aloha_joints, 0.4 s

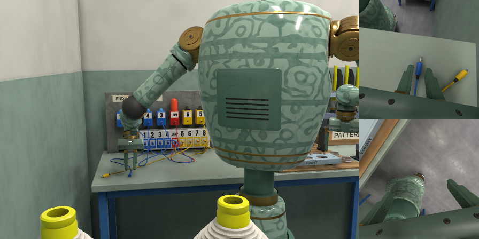R joints 36 50 -57 115 89 -110 90, 363 -242 133, 0 0 -100, 0 -100 0, 110. L joints -26 38 32 79 92 -130 -138, 73 565 38, -43 -23 -87, -47 88 0, 24. Torso joints 415. Base. Camera -1039 -239 470, 88 45 -17, 45 -89 -1
[-0.450, 0.657, 0.558, 1.374, 1.608, -2.273, -2.405, 0.22, 0.636, 0.865, -1.000, 2.005, 1.547, -1.919, 1.574, 1.00, 0.415, 0.000, 0.000, 0.000]

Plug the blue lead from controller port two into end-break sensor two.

[-0.385, 0.660, 0.509, 1.254, 1.567, -2.247, -2.443, 0.22, 0.636, 0.866, -0.999, 2.006, 1.547, -1.918, 1.574, 1.00, 0.415, 0.000, 0.000, 0.000]
